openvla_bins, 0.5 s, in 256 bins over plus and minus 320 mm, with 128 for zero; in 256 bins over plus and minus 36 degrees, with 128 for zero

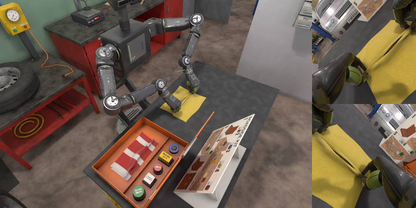R 121 43 1210, 4 68 73, 89 31 -34, 0, tips 16 38 122, 17 54 122, 6 45 62, -10 43 56, -22 42 51. L 251 -83 1317, 5 68 73, -63 -55 55, 0, tips 16 -37 122, 17 -57 123, 6 -45 63, -10 -43 56, -22 -42 51. Base. Camera 932, -5 -68 -73

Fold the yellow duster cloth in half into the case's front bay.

128 128 128 128 128 128 1 128 129 128 128 127 128 128 128 128 128 128 128 128 128 128 128 128 128 128 128 128 0 128 126 128 128 130 128 128 128 128 128 128 128 128 128 128 128 128 128
